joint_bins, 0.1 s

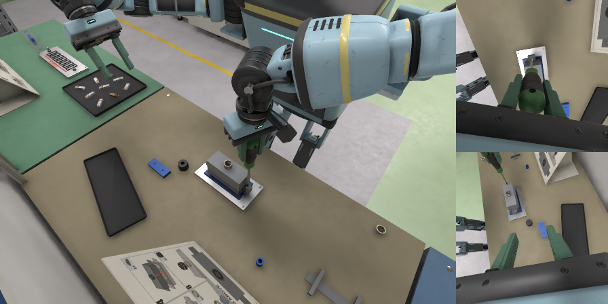R joints 107 59 -60 93 120 -88 -45, 503 -261 1166, 6 66 -75, 100 -9 1, 49. L joints 150 23 -122 109 121 -68 137, 429 96 1057, -1 1 -100, 92 -40 -1, 33. Torso joints 449. Base. Camera 731 288 1504, -47 -41 -78, -65 76 -1

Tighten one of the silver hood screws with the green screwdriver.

128 128 128 128 128 128 128 113 128 127 127 129 126 130 132 1 128 128 128 128
